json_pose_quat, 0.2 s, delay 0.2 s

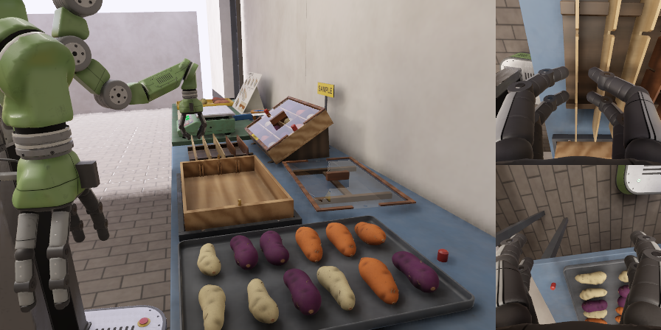R 275 -538 146, 0 0 -100, 0 100 0, 126, tips 18 -74 147, 18 74 147, -18 74 147, -18 -74 147. L 363 426 94, 1 0 -100, 99 12 1, 24, tips 18 20 147, 18 -20 147, -18 -20 147, -18 20 147. Base. Camera 489 -951 398, 6 95 -31, 100 -8 -4
{"right": {"position": [0.275, -0.538, 0.146], "rotation": [0.001, 0.000, -1.000, 0.000], "gripper": 0.126, "thumb": [0.018, -0.074, 0.147], "index": [0.018, 0.074, 0.147], "middle": [-0.018, 0.074, 0.147], "ring": [-0.018, -0.074, 0.147]}, "left": {"position": [0.363, 0.426, 0.094], "rotation": [0.002, 0.663, 0.749, 0.003], "gripper": 0.024, "thumb": [0.018, 0.020, 0.147], "index": [0.018, -0.020, 0.147], "middle": [-0.018, -0.020, 0.147], "ring": [-0.018, 0.020, 0.147]}, "base": [0.000, 0.000, 0.000]}

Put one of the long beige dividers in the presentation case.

{"left": {"position": [0.362, 0.427, 0.085], "index": [0.018, -0.021, 0.147], "middle": [-0.018, -0.021, 0.147], "ring": [-0.018, 0.021, 0.147]}}
